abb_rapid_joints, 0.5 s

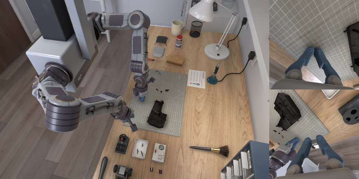R joints 127 40 35 131 30 1 19, 320 -142 103, 14 35 -93, -46 -80 -37, 10. L joints 108 -3 43 100 41 -10 52, 332 46 16, 0 0 -100, 66 -75 0, 1. Torso joints 589. Base. Camera 493 -599 879, -19 62 -76, 97 25 -4
T_ROB_R: MoveAbsJ [126.5,40.0,35.4,131.2,29.6,0.7,18.8], vmax, fine, tool0;
T_ROB_R: g_MoveTo 10.5;
T_ROB_L: MoveAbsJ [107.7,-3.4,43.3,100.5,40.5,-9.8,51.9], vmax, fine, tool0;
T_ROB_L: g_MoveTo 0.8;
Set_torso [589.5];
Set_base [0.0,0.0,0.0];

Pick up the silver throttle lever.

T_ROB_R: g_MoveTo 0.3;
T_ROB_L: MoveAbsJ [108.7,-3.1,43.8,101.2,40.8,-10.3,52.2], vmax, fine, tool0;
T_ROB_L: g_MoveTo 0.0;
